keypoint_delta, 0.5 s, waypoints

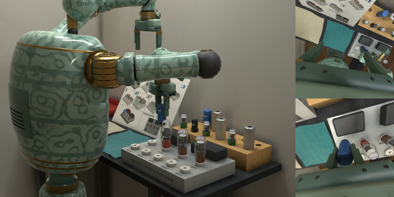R 57 440 1571, 1 100 0, 62 0 -79, 34. L 0 210 1749, 1 100 0, 72 0 -69, 110. Base. Camera 624, 0 24 97, 100 0 0

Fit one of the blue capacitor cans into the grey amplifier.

R488506499504499494495499507 L500500500 B500500500
